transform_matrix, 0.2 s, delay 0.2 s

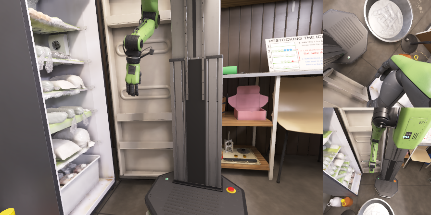R 32 -278 823, -72 -28 -64, 65 3 -76, 58, tips 14 10 124, 21 83 125, 4 83 125, -12 83 122. Base. Camera 819 148 882, -92 -35 -19, -35 94 -5
matrix: -0.234 0.654 -0.719 0.032 0.959 0.034 -0.281 -0.278 -0.159 -0.755 -0.636 0.823; gripper: 0.058; thumb: 0.014 0.010 0.124; index: 0.021 0.083 0.125; middle: 0.004 0.083 0.125; ring: -0.012 0.083 0.122
base: 0.000 0.000 0.000

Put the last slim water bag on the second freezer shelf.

matrix: 0.323 0.654 -0.684 0.038 0.939 -0.313 0.143 -0.192 -0.121 -0.689 -0.715 0.775; gripper: 0.057; thumb: 0.015 0.010 0.124
